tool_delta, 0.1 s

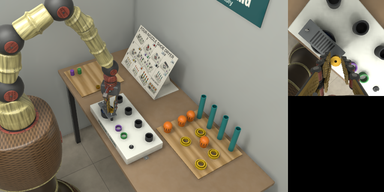R -127 1252 1223, -1 100 0, 98 1 -21, 25. Base. Camera 2144, 3 69 73, 100 -4 0

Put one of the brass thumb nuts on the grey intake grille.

R500501506500500500497 B500500500
